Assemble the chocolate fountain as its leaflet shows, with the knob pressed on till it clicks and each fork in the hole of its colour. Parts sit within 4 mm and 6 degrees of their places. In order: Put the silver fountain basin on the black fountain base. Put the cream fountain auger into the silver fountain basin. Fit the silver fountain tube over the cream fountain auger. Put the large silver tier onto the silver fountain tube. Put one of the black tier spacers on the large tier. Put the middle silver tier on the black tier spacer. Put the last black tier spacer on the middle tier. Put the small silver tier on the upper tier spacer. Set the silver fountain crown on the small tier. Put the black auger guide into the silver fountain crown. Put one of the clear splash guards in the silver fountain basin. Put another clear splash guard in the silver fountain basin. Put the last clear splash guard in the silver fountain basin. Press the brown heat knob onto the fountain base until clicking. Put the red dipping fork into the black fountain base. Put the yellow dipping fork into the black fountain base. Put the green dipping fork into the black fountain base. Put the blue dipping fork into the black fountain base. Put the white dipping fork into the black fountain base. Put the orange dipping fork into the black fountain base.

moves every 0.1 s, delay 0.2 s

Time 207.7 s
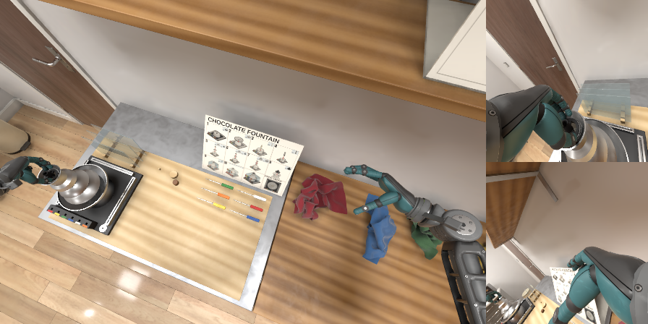C569 R580645282406535499499500600096t515488623i521606624m504606625r487607622e618623169 L334670302510599511542506409033t515478625i524430625m506430625r490460566e365595193 E500568

L545497512499510501500e497493505
L550499513499511501500
L552500512500512500500
L553501510500512500500
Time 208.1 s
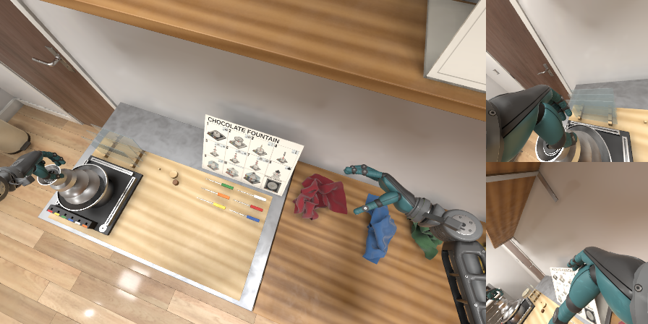C569 R579641283406535501501500600096t515488623i521606624m504606625r487607622e615619169 L347665310510599509530506405032t515477624i524430625m506430625r490460566e361590198 E500568

L553502508499512501500
L553502507499511501500
L553503505500511501500
L553505502500511501500
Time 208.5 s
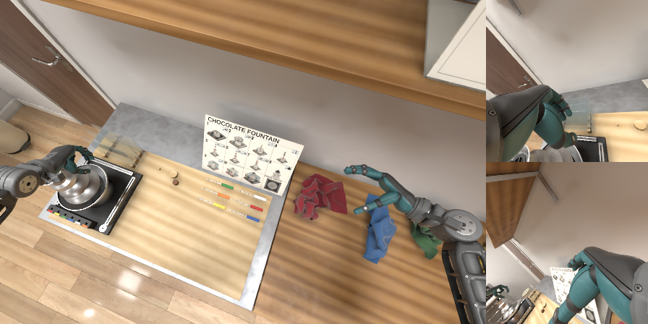C569 R579641283406535501501500600096t515488623i521606624m504606625r487607622e615619169 L373665315509599506511505401032t515477624i524430625m506430625r490460566e361591202 E500568

L553506500500511501500
L553507498500511500500
L553508497500510500500
L552508496500510501500
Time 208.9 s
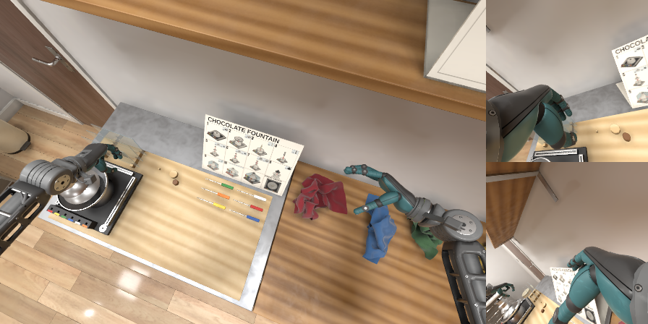C569 R579641283406535501501500600096t515488623i521606624m504606625r487607622e615619169 L393667316508600505496505400032t515477624i524430625m506430625r490460566e364598204 E500568

L552507496500510501500
L552507496499510501500
L553507497499511501500
L553507498500511501500
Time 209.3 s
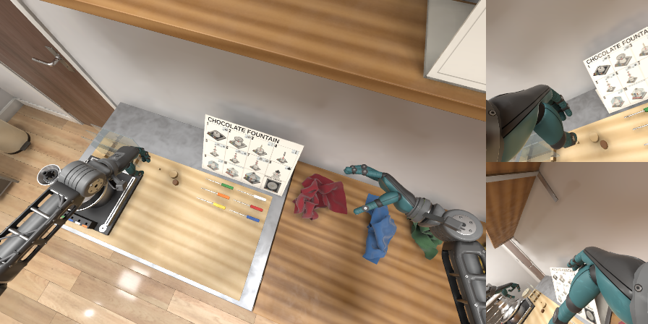C569 R579641283406535501501500600096t515488623i521606624m504606625r487607622e615619169 L416671314508600503481505402032t515477624i524430625m506430625r490460566e369608207 E500568

L553506498500510501500
L553505498500510501500
L553505499501510501500
L553505499501511501500
